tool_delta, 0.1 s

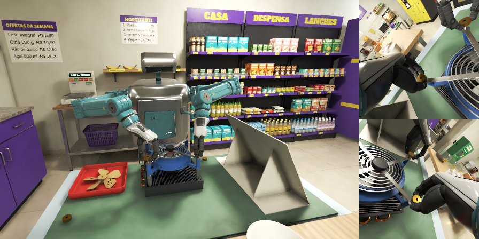R -120 331 625, 0 100 0, 92 0 -39, 19, tips 15 25 124, 24 58 125, 7 60 125. L 74 334 668, 1 100 0, 5 0 100, 19, tips 14 -30 124, 24 -65 125, 6 -64 125. Base. Camera 1291, 0 28 96, 100 1 0

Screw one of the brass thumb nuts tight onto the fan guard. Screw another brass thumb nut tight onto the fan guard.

R500500500500500500485t502521494i498489496m499490495 L502499500499500500485t501481493i498512496m500509497 B500500500
